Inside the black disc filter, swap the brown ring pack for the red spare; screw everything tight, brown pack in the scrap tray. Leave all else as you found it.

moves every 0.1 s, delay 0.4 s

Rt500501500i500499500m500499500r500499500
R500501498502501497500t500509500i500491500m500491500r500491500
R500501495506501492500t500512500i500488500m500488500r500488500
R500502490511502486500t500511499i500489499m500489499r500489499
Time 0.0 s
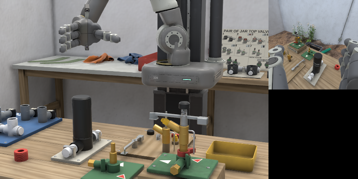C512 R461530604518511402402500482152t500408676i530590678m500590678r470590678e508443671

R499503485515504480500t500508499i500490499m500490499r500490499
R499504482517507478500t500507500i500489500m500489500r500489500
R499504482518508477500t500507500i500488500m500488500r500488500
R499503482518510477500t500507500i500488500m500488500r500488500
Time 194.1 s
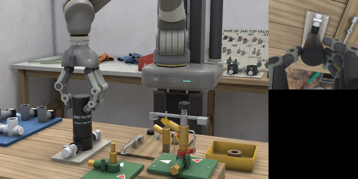C512 R459574559500600500597500475057t500459676i530532678m500539678r470529678e527459615

Ri500494500
R499500500500502500500t500504499i500497499m500497499r500496499
R499500500500505500500t500514497i500494497m500492498r500491497
R500500500500514500500t500523494i500490496m500488497r500486495
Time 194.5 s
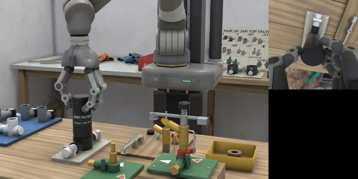C512 R459574559500600500597500475057t500459676i530525679m500539678r470523679e527459615

R500499500500525500500t500526493i500488496m500486498r500485495e509504493
R500499500500537500500i500487496m500486498r500485495
R500499500500546500500e515509488
R500499500500549500500m500486497r500485495
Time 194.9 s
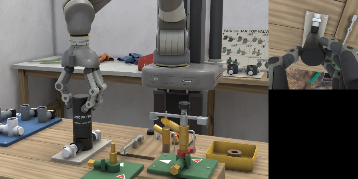C512 R459574559500600500595500469054t500460675i530523678m500538678r470522678e527459615

R500499500500550500500
R500499500500550500500e517513484
R500499500500550500500
R500500500500550500500
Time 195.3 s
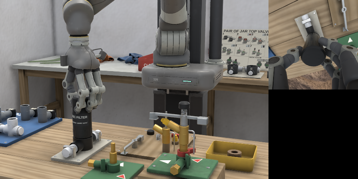C512 R459574559500600500561500421052t500462675i530522678m500537678r470521678e532461611

R500500500500550500500e518519482
R500499500501550500500
R500499500501550500500
R500500500500550500500e515524483
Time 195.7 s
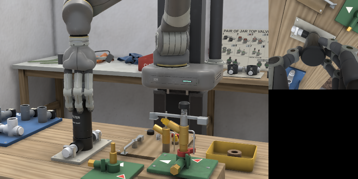C512 R459574559500600500489500401052t500461675i530521678m500537678r470521678e539467604

R500500500500549500500
R500499500500550500500e513528483
R500499500500550500500
R500500500500550500500
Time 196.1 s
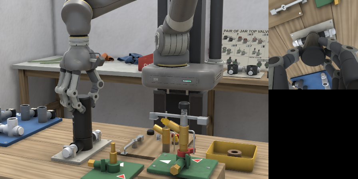C512 R459574559500600500423500436052t500461675i530521678m500537678r470521678e546476597

R500500500500550500500e508530485
R500500500500550500500
R500499500500549500500e504531487
R500499500500550499500
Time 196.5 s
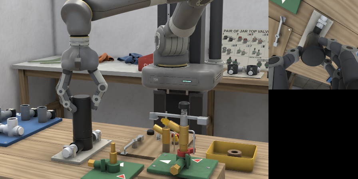C512 R459574559500600500400500508052t500461675i530521678m500537678r470521678e552488589

R500500500500550499500e501533489
R500500500500550500500
R500500500500549500500
R500499500500545500500
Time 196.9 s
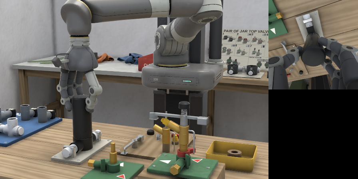C512 R459574559500600500433500574052t500461675i530521678m500537678r470521678e555501583

R500499500500541500500e496527494
R500500500500535500500
R501500500499529500500i500492497r500482494
R502499500499523500500t500525493i500496498r500479493
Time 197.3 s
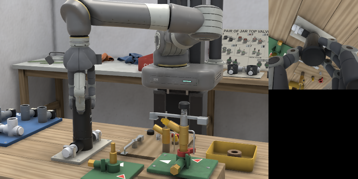C512 R459574560500600500502500600052t500462675i530521678m500537678r470521678e556515579

R502499499500517499500
R502499499500510499500i500501500m500485497
hold
Rr500477492
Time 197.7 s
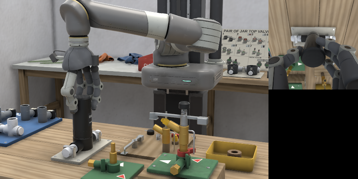C512 R459574560499600500547500588052t500462675i530515676m500537678r470525679e554525577

hold
Rt500518495m500489497r500483494
R503499499500501500500t500506499i500501500m500496499r500494498
R503498499500500500500t500499500m500501500r500501500
R503498499500500500500t500498500i500502500m500502500r500502500
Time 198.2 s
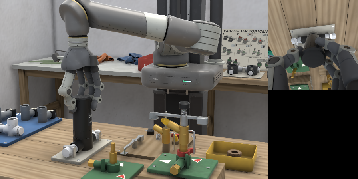C512 R458574560500600500555500584052t500462675i530514676m500537678r470525679e553527576

R503496499500499500500t500497500i500504500m500503500r500503500
R503490499500498500500t500496500i500505500m500504500r500504500
R502483499t500487500i500524501m500511500r500514499
R502471499500498500500t500480500i500537500m500519500r500526498
R501462500500496500500t500474500i500550498m500525500r500529499
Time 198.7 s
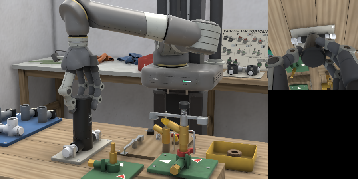C512 R458574560500600500554500584056t500460676i530514676m500539678r470527680e554526576

R502462504498495501500t500473500i500536500m500527500r500531499e503471507
R505468509496495503500t500481500i500521500m500518500e510480507
R508475512494493506500t500491500i500506501m500507500
R511481515491491508500t500499500m500498500
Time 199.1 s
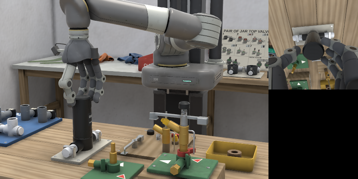C512 R459569559500600500552500585069t500453676i530528677m500546678r470535679e554520577

R512485517490491509500
R512487517490492509500
R509490514493493507500
R506494509495495505500
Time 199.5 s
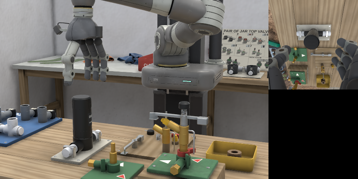C512 R461554562497600495545506589123t500427676i530571678m500573679r470568678e559510581

R503497504
R501499501
hold
hold
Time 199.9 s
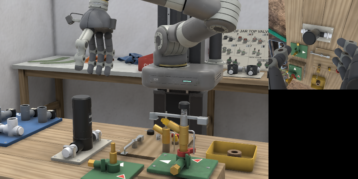C512 R466546569484596478530526592120t500428676i530571678m500571679r470570678e571509585

hold
hold
hold
hold
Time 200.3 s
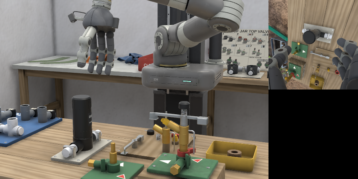C512 R466546570483595476528528592120t500428676i530571678m500571679r470570678e573509586

hold
hold
hold
hold
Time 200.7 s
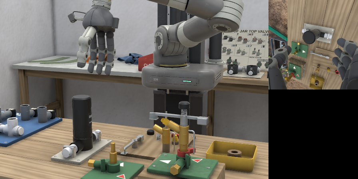C512 R466546570483596476528528592120t500428676i530571678m500571679r470570678e573509586

hold
hold
hold
hold
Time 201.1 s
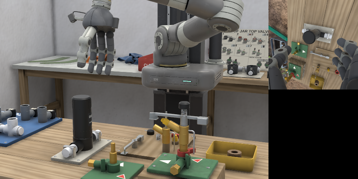C512 R467546570483596476528528592120t500428676i530571678m500571679r470570678e573509586

done
